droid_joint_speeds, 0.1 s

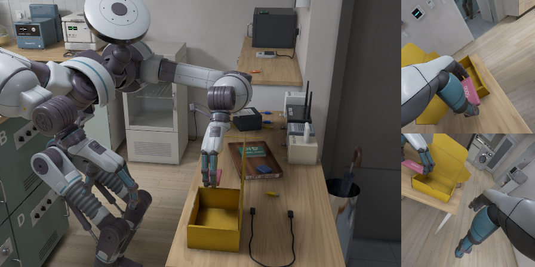R joints 74 135 -55 127 118 -30 -5, 430 -601 214, 0 0 -100, 100 0 0, 119, tips 21 -14 152, 30 130 154, 6 130 155. L joints 114 12 -77 102 77 -66 9, 609 -271 130, 1 0 -100, -17 98 0, 89, tips 22 -3 154, 30 -112 155, 6 -113 154. Torso joints 329. Base. Camera 951 -1413 820, -29 86 -42, 95 31 0

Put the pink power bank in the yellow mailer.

[0.00, 0.00, 0.00, 0.00, 0.00, 0.00, 0.00, 0.00, 0.000, 0.000, 0.000, 0.000, 0.000, 0.000, 0.000, 0.000, 0.000, 0.00, 0.00, 0.00, 0.00, 0.00, 0.00, 0.00, 0.37, 0.000, 0.000, 0.000, 0.000, 0.000, 0.000, 0.000, 0.000, 0.000, 0.000, 0.026, -0.139, 0.00]
